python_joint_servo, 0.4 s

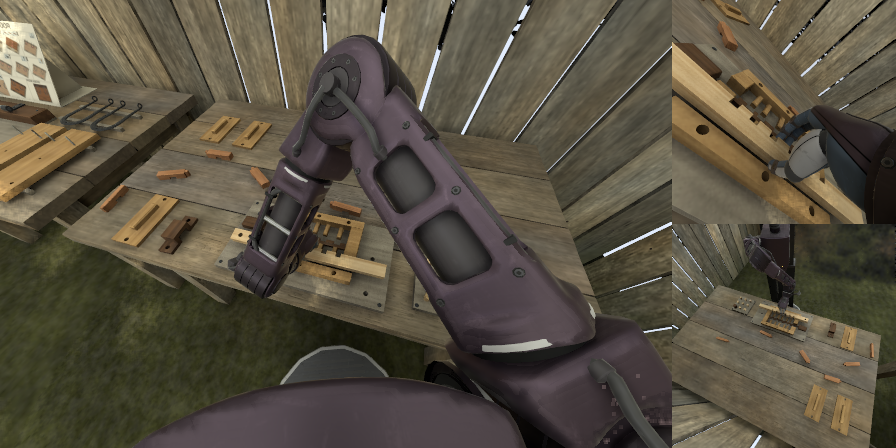R joints 112 -18 -132 117 68 -81 159, 389 57 60, 14 -11 -98, 93 -34 17, 25, tips 12 21 104, 20 59 105, 5 59 105, -9 35 47, -18 35 43. Torso joints 647. Base. Camera 123 -5 538, 58 -4 -82, -7 -100 0
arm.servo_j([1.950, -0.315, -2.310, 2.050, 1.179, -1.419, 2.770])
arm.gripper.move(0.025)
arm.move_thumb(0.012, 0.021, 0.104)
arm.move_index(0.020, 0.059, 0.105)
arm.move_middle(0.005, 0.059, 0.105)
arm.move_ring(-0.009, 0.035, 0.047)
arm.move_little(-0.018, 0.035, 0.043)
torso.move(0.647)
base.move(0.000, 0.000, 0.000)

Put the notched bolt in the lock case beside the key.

arm.servo_j([1.952, -0.326, -2.311, 2.047, 1.200, -1.393, 2.770])
arm.gripper.move(0.010)
arm.move_thumb(0.013, 0.037, 0.099)
arm.move_index(0.019, 0.050, 0.103)
arm.move_middle(0.005, 0.051, 0.103)
torso.move(0.649)
